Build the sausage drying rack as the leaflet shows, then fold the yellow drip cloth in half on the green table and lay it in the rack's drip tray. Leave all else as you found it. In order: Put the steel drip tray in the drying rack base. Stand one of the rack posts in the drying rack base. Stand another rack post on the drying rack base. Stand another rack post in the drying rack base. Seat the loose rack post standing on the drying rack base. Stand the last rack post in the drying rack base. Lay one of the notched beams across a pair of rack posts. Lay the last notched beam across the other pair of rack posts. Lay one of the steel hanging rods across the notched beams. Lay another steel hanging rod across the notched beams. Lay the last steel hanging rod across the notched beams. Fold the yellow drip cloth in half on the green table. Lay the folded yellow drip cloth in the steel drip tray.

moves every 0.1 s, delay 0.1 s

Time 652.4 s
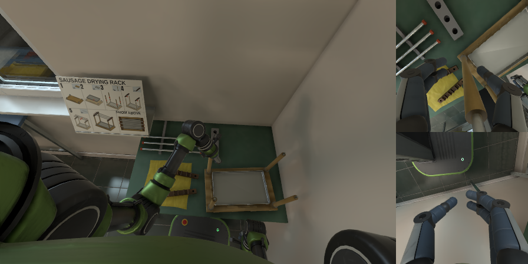C560 R556773236501600507521493597016t500482645i512516646m488516646e547652193 L515703328513598513571500430056t500537645i512464647m488464646e451660260

L501518502
L500521501
L499523501
L498524500
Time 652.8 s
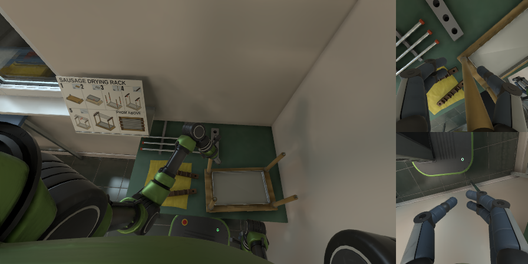C560 R556773237501600507521493597016t500482645i512516646m488516646e547652194 L515708330513598513571499430056t500537645i512464647m488464646e452660261

L497522498
L497517498
L498512498
hold
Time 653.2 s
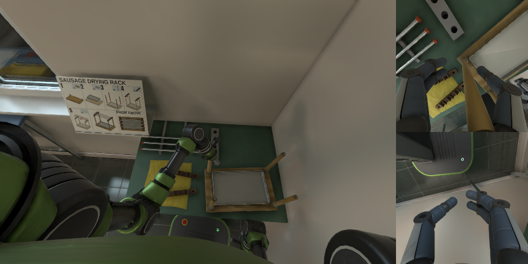C560 R556773237501600507521493597016t500482645i512516646m488516646e547652193 L515713329513598512571499430056t500537645i512464647m488464646e451660261

hold
hold
L500500499
L501492499
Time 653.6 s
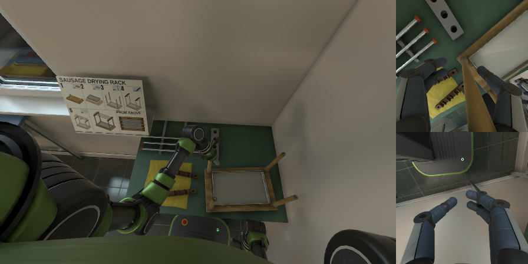C560 R556773237501600507521493597016t500482645i512516646m488516646e547652194 L515713329513598512571499430056t500537645i512464647m488464646e451660261

L503484499t500500501
L503478498
L497480491
L490484482
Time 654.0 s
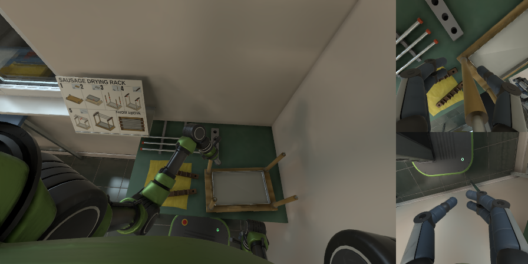C560 R556773236501600507521493597016t500482645i512516646m488516646e547652193 L516709328513598513571500430056t500537646i512464647m488464646e451660260

L479486472t500500499
L471487465501502500500t500495499i500504500m500504500
L464498470502508502500t500494499i500505500m500505500
L460512479505514503500t500495500i500505500
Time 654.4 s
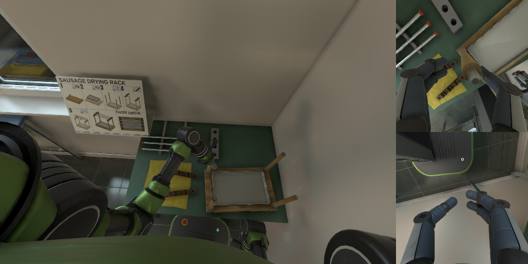C560 R556773236501600507521493597016t500482645i512516646m488516646e547652193 L509704320513598513571500429053t500535645i512465647m488466646e447660253

L459525490506519504500t500495500i500505500m500505500
L461533496507521505500i500503500m500502500
L465537501507522506500t500488497i500509498m500509498
L469539503507523506500t500497499i500503499m500503499
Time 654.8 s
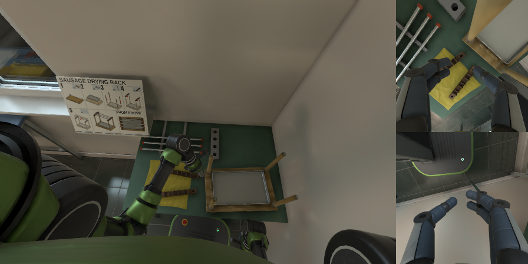C560 R556773236501600507521493597016t500482645i512516646m488516646e547652193 L496712317512598518555508417042t500529645i512471647m488470646e443660245

L473541505505523507500t500501500i500501500m500501500
L475541506504523508500t500505502i500497501
L477539507504523508500i500498501m500498501
L476538507503523508500
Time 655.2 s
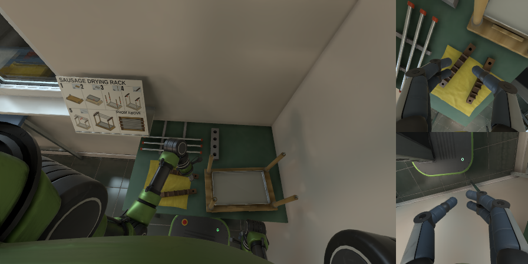C560 R556773236501600507521493597016t500482645i512516646m488516646e547652193 L487725319510597521531517406039t500528645i512473646m488473646e443660244

L476536507502524508500
L475534508501523508500
L476532507501523508500
L477530507501522507500
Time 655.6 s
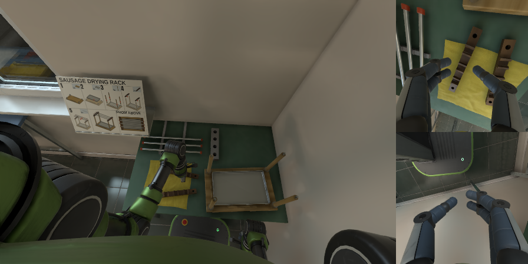C560 R556773236501600507521493597016t500482645i512516646m488516646e547652193 L479737321507598521504520402040t500529646i512472647m488472646e445660248

L481525505501518506500
L485518504500513504500
L491510503500508503500
L495505502
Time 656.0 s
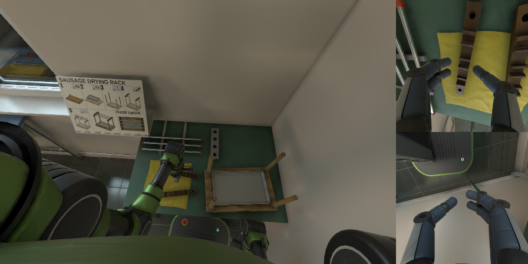C560 R556773236501600507521493597016t500482645i512516646m488516646e547652193 L473745323505598520483521404040t500529646i512472647m488472646e446660251

L498502500
hold
hold
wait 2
L501506500498500501500t500497499i500502500m500501500
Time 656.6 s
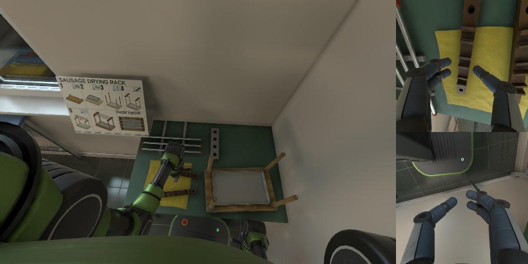C560 R556773236501600507521493597016t500482645i512516646m488516646e547652193 L472746324505598520481521404040t500529646i512472647m488472646e447660252

L501512501495501501500t500493498i500505499m500505499
L501518501493501502500t500497500i500502500m500502500
L501521502493500502500t500494499i500505499m500505499
L501521501493500502500t500503501i500499501m500499501
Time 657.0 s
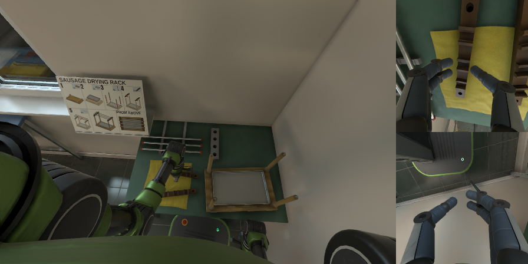C560 R556773236501600507521493597016t500482645i512516646m488516646e547652193 L473750324503599515479515403033t500525645i512475646m488475646e448660256

L501518500494500501500i500499500
L500512500
Lm500499500
Li500499500
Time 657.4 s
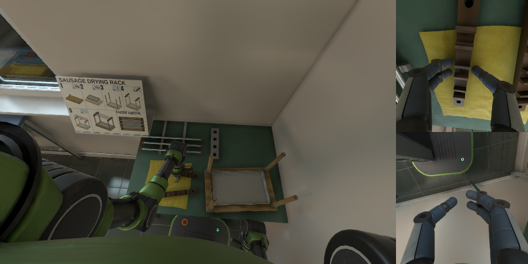C560 R556773236501600507521493597016t500482645i512516646m488516646e547652193 L473755324502600509479509403036t500527645i512475646m488474647e450660263

Lt500496500i500504500m500505500
Lt500495500
Li500505500m500505500
Lt500495500i500504500m500506500
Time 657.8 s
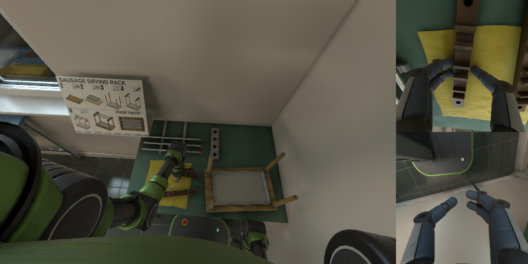C560 R556773236501600507521493597016t500482645i512516646m488516646e547652193 L473756324502600509479509403030t500524646i512477646m488478647e451660264

Lt500495500i500504500m500506500
Lt500495500i500505500m500506500
Lt500499499m500501499
Lt500499499i500501500
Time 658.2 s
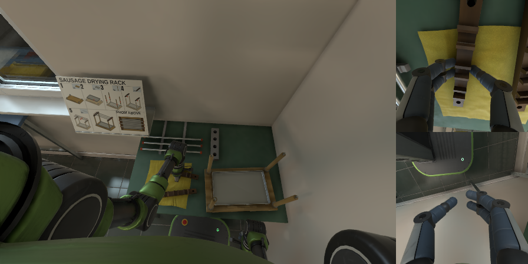C560 R556773236501600507521493597016t500482645i512516646m488516646e547652193 L473756324502600509479509403024t500522646i512481647m488482647e451660264

Lt500488496i500507498m500509497
Lt500478491i500514494m500517494
Lt500471487i500520491m500522491
hold
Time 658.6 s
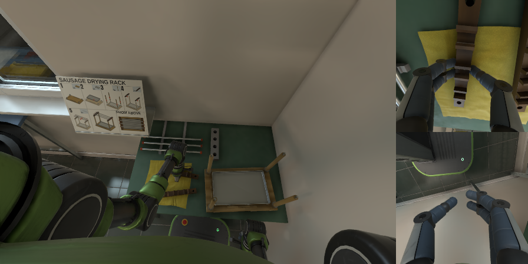C560 R556773236501600507521493597016t500482645i512516646m488516646e547652193 L473756324502600509479509403021t500520645i512483646m488483646e451660264

Li500519492
Lt500474488
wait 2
L500491499503500500500
L501481497506499499500
L507470491509497498500
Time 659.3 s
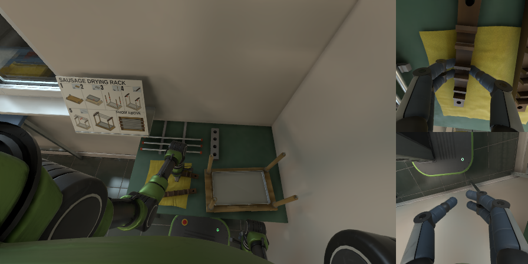C560 R556773236501600507521493597016t500482645i512516646m488516646e547652193 L473755324502599510479510403020t500520645i512483646m488483646e450660263

L516463484509494498500
L530463474506488498500
L542466467503483498500
L551470465500478498500
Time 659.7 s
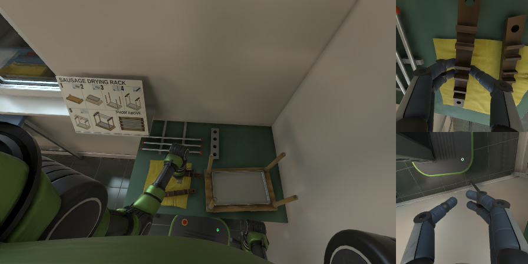C560 R556773236501600507521493597016t500482645i512516646m488516646e547652193 L479743319503598519488519403020t500520645i512483646m488483646e446660252

L555471467498476498500
L557471472498475498500
L557470476498475498500
L557470480498475498500
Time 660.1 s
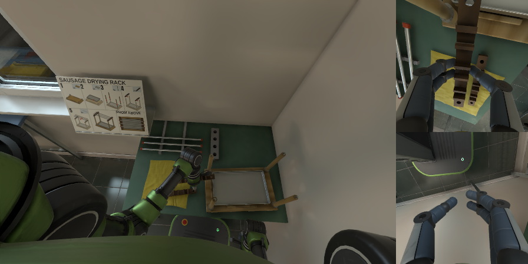C560 R556773236501600507521493597016t500482645i512516646m488516646e547652193 L496734309499598519514519403020t500520645i512483646m488483646e443660248

L557469484498474498500
L558468489498474498500
L559468494498474498500
L560467500498475498500
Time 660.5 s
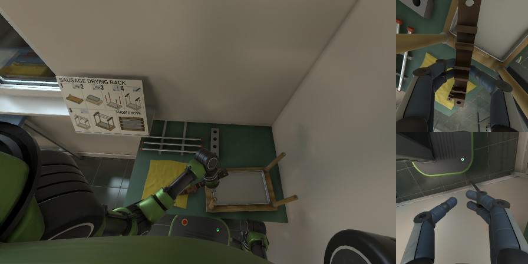C560 R556773236501600507521493597016t500482645i512516646m488516646e547652193 L514724304495598517541517411020t500520645i512483646m488483646e445660252

L560467505498475498500
L560466508499475498500
L559465509499474499500
L559465508499474499500
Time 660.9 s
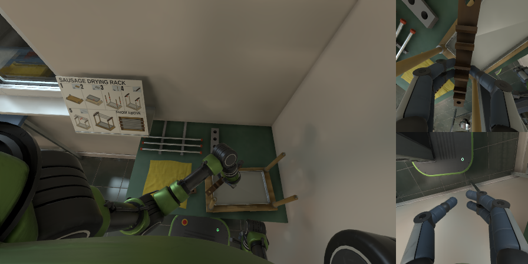C560 R556773236501600507521493597016t500482645i512516646m488516646e547652193 L534713305492599513565515426020t500520645i512483646m488483646e455660259

L558465506499474499500
L557466504499475498500
L556466502498475498500
L555466500498475498500
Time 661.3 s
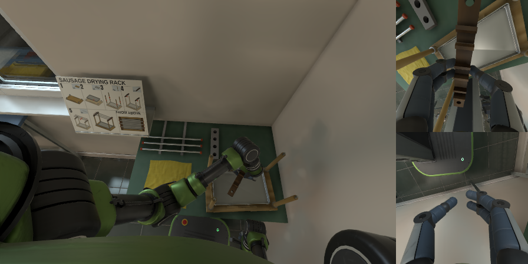C560 R556773236501600507521493597016t500482645i512516646m488516646e547652193 L553702307489599509584514447020t500520645i512483646m488483646e469657267

L555466500498475498500
L555465500499475498500
L554465500499475498500
L552466500499476498500
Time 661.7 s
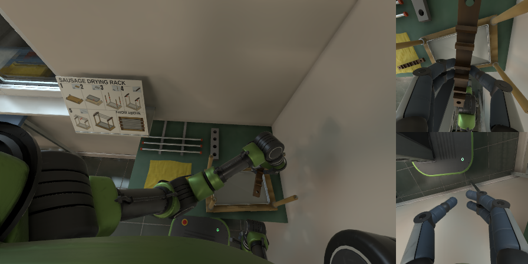C560 R556773236501600507521493597016t500482645i512516646m488516646e547652193 L571692307489599504595512473020t500520645i512483646m488483646e482651271

L547468500499478497500
L537475500500482498500
L526482499500487498500
L514489499500492499500
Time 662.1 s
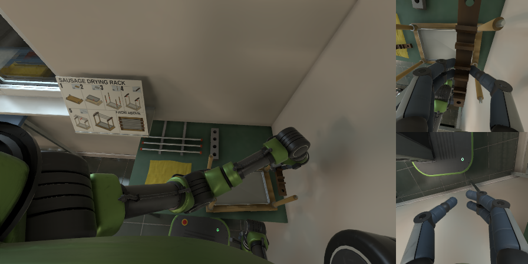C560 R556773236501600507521493597016t500482645i512516646m488516646e546652193 L586682307490600500599510496020t500520645i512483646m488483646e495644274

L507493499
hold
hold
hold
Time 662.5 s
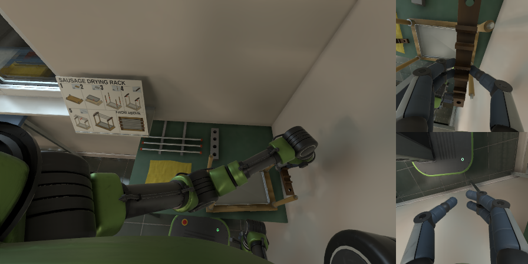C560 R556773236501600507521493597016t500482645i512516646m488516646e547652193 L589680307491600500600509501020t500520645i512483646m488483646e499642275

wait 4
L497499499
hold
hold
hold
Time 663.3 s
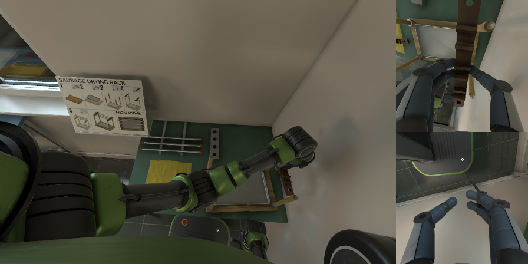C560 R556773236501600507521493597016t500482645i512516646m488516646e547652193 L589680307491600500600509501020t500520645i512483646m488483646e498642275

hold
L506499496
L514500492
L523501488499501500500
L526502486
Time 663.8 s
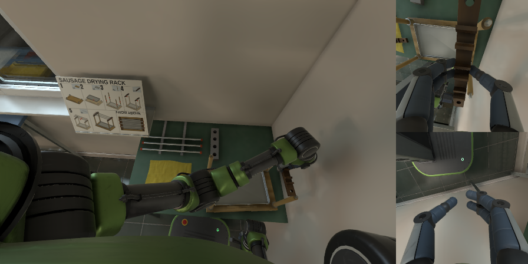C560 R556773236501600507521493597016t500482645i512516646m488516646e547652193 L592680305491600500600509501020t500520645i512483646m488483646e500641275

L521505489
L513507492
L504510496
L500510499
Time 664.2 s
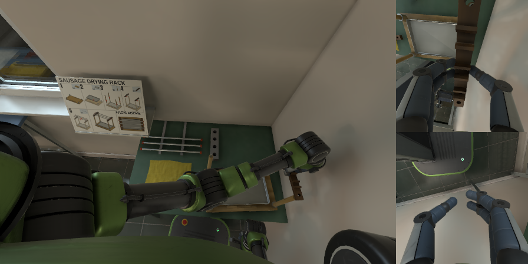C560 R556773236501600507521493597016t500482645i512516646m488516646e546652193 L598682302490600499600510500020t500520645i512483646m488483646e504637274

L499512500
L498514500
L498516499
L496516499
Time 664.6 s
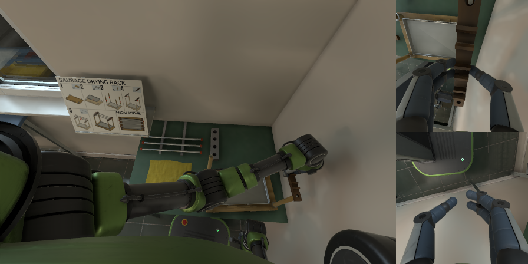C560 R556773236501600507521493597016t500482645i512516646m488516646e547652193 L598687302491600499600509500020t500520645i512483646m488483646e505637274

L496512498
hold
hold
hold
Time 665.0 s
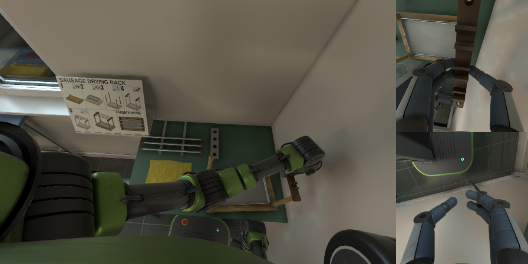C560 R556773237501600507521493597016t500482645i512516646m488516646e547652194 L599688302492600499600508500020t500519644i512482646m488483646e505638274

L498504499499500501500t500481493i500515495m500517494
L499500500t500494498i500506498m500506498
L499499500t500501500i500499500m500499500
Lt500502500i500498500m500498500
Lt500503500i500497500m500498500
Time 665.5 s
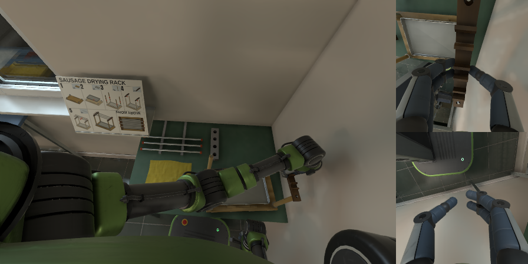C560 R556773236501600507521493597016t500482645i512516646m488516646e547652193 L599688302491600498600509500022t500520644i512481646m488481647e505637274

L499497499t500504500i500497500m500497500
L498488499t500509501i500493500m500492500
L498477499t500506501
L493466500500502500500m500495500
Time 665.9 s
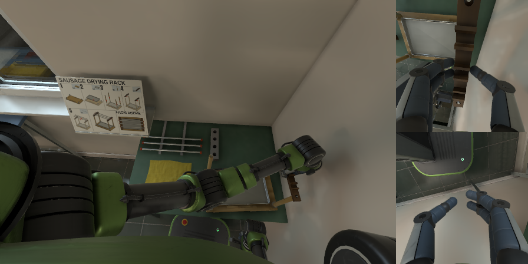C560 R556773236501600507521493597016t500482645i512516646m488516646e547652193 L598687302491600498600509500031t500525645i512477646m488477647e505637274

L484463500500504500500
L466477500500510500500
L448497500500515501500
L435517500500519501500
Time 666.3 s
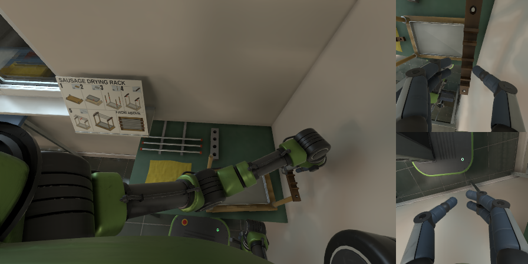C560 R556773236501600507521493597016t500482645i512516646m488516646e546652193 L594677302491600499600509496039t500528645i512473646m488472647e502639274

L432527500500521501500
L433533500500521501500t500501500
L435535499501521502500
L436537498501520502500
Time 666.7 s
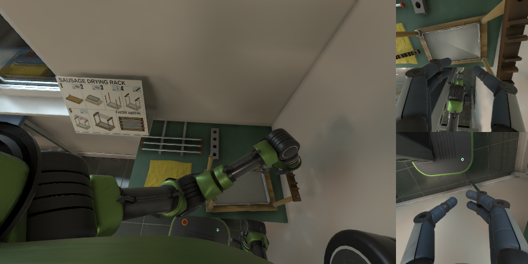C560 R556773236501600507521493597016t500482645i512516646m488516646e547652193 L574684303491600501596509474039t500529645i512472646m488472647e487649272

L436538497501520502500
L437539497501520501500
L436539497501520501500
L436539497501520501500
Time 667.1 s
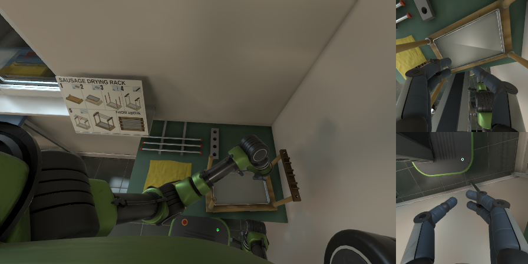C560 R556773236501600507521493597016t500482645i512516646m488516646e547652193 L553696303490599505588511453040t500529645i512472646m488472647e470656267

L436538496501520501500
L436537496501520501500
L436537496501520501500
L436537496502520501500
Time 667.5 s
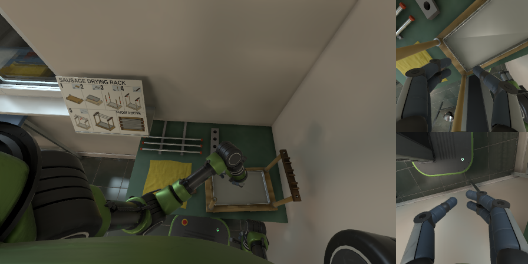C560 R556773236501600507521493597016t500482645i512516646m488516646e547652193 L533709302491599508575512435040t500529645i512472646m488472647e455660259

L436537496502521501500
L436536496502521501500
L436536496502521501500
L436536495502521501500
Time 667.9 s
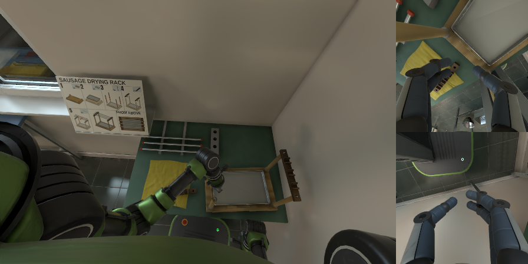C560 R556773236501600507521493597016t500482645i512516646m488516646e547652193 L512721301493599512558514420040t500529645i512472646m488472647e443660250

L436536493503521501500
L436536491503521501500
L436535489503521501500
L440533488502521502500
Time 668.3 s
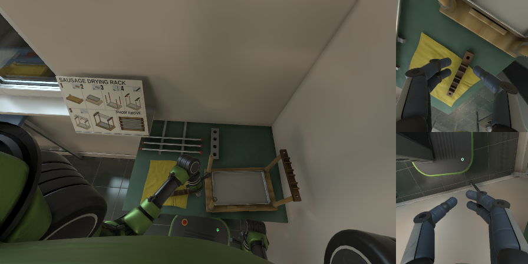C560 R556773236501600507521493597016t500482645i512516646m488516646e547652193 L492733300496599516537517409040t500529645i512472646m488472647e437658240

L446530488502519502500
L458524490502515502500
L470517493502511502500
L482510496
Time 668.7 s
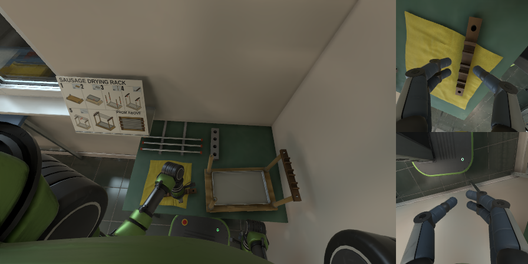C560 R556773236501600507521493597016t500482645i512516646m488516646e547652193 L473743297498598519517519403040t500529645i512472646m488472647e436656230

L490505498501504501500
hold
hold
hold
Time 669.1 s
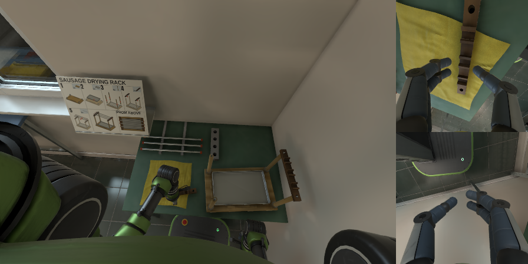C560 R556773236501600507521493597016t500482645i512516646m488516646e547652193 L469746296499598520510520403040t500529645i512472646m488472647e436656228

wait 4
L501500501
L502500501
hold
hold
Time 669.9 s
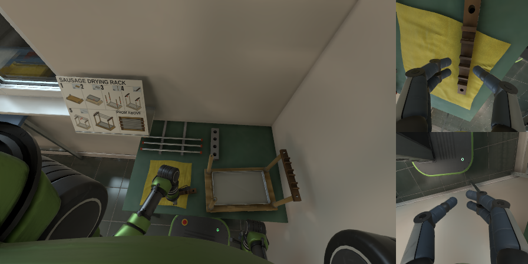C560 R556773236501600507521493597016t500482645i512516646m488516646e547652193 L469746296498598520510521403040t500529645i512472646m488472647e436656228

hold
L501506501498499500500m500501500
L501512501495499500500t500495499i500503499m500504499
L501518501493499500500t500498500i500502500m500502500
L501521501492500500500t500494499i500505499m500505499
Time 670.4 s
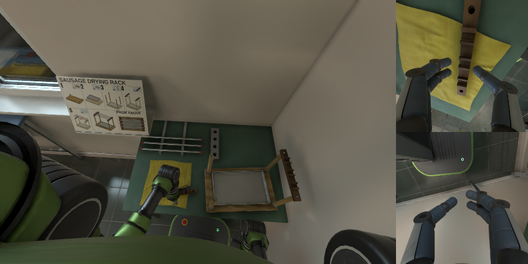C560 R556773237501600507521493597016t500482645i512516646m488516646e547652193 L469747296498598519511519402039t500529645i512473646m488473647e437656230

L501521501493500500500t500501500i500499500m500499500
L501518501494500499500i500499500m500499500
L500512500t500502501i500498501
hold
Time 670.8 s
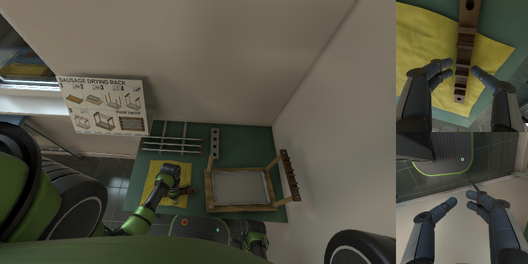C560 R556773236501600507521493597016t500482645i512516646m488516646e547652193 L469754296498599511511511401035t500526645i512475646m488475646e440658236

L500502500499500500500
L500500500t500496500i500504500m500504500
Lt500495500i500505500
Lt500495500i500505500m500505500
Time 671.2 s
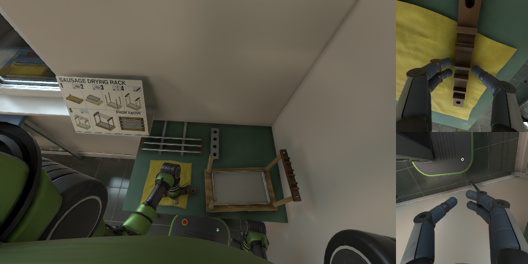C560 R556773236501600507521493597016t500482645i512516646m488516646e547652193 L469756296499600509511509401035t500527645i512474647m488475646e441659238

Lt500495500i500505500m500505500
Lt500495500i500505500m500504500
Lt500495500i500505500m500505500
Lt500499500i500501500m500501500
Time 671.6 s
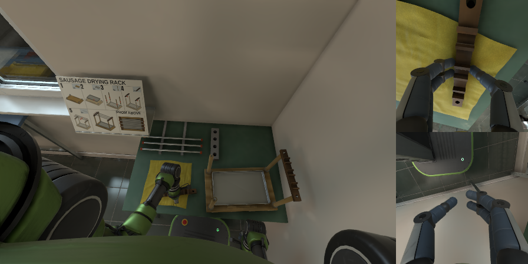C560 R556773236501600507521493597016t500482645i512516646m488516646e547652193 L469756296499600508511509401024t500521646i512480647m488480647e441659238

Lt500490496i500507497m500507497
Lt500480491i500515494m500515494
Lt500474487i500521492m500520492
Li500520492m500520492
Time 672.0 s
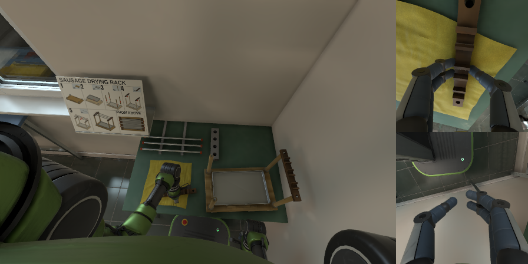C560 R556773236501600507521493597016t500482645i512516646m488516646e547652193 L469756296499600508511509401021t500519645i512481646m488481646e441659237

hold
Li500521492m500521492
Lt500477489
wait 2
L500492500503500500500
L500483499506500501500
